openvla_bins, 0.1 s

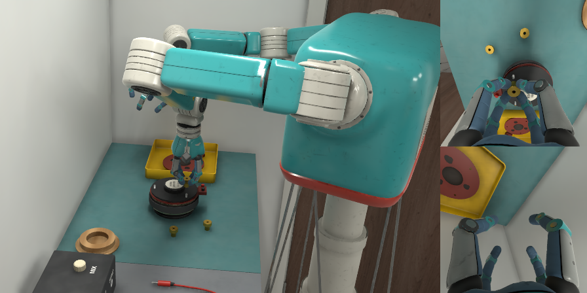R -220 -132 1582, -47 75 46, -85 -53 0, 70, tips 0 -41 123, 42 0 123, 0 42 123, -41 0 123. L -85 82 1380, -6 89 45, -71 28 -65, 17, tips 0 15 123, 15 0 123, 0 -15 123, -15 0 123. Base. Camera 801, 7 -90 -44

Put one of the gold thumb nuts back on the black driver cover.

128 128 128 128 128 128 142 128 128 128 128 128 128 128 128 128 128 128 128 128 131 130 128 128 128 3 128 128 128 129 128 128 128 128 128 128 128 128 128 128 128
